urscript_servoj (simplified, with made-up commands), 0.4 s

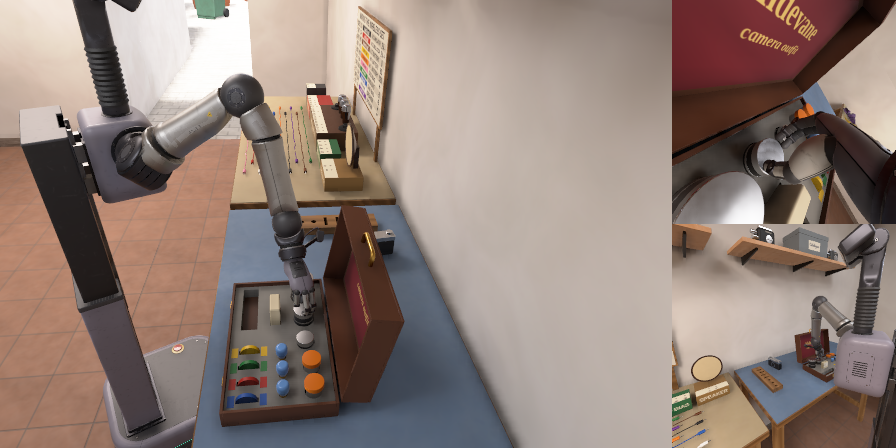R joints 134 20 -35 117 83 22 -23, 304 -487 81, -3 -2 -100, -18 -98 2, 29, tips 13 20 105, 20 62 105, 5 60 105, -8 34 55. Torso joints 831. Base. Camera -44 -1129 803, 46 69 -56, 85 -53 4
servoj([2.3346, 0.3578, -0.6164, 2.0386, 1.4565, 0.3839, -0.4039])
rq_move(165)
set_thumb([0.013, 0.020, 0.105])
set_index([0.020, 0.062, 0.105])
set_middle([0.005, 0.060, 0.105])
set_ring([-0.008, 0.034, 0.055])
set_torso([0.831])
set_base([0.000, 0.000, 0.0000])

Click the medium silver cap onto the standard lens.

servoj([2.3420, 0.3501, -0.6181, 2.0442, 1.4726, 0.3871, -0.4207])
rq_move(71)
set_thumb([0.013, 0.004, 0.104])
set_index([0.020, 0.074, 0.105])
set_middle([0.005, 0.073, 0.105])
set_base([0.000, 0.000, 0.0001])
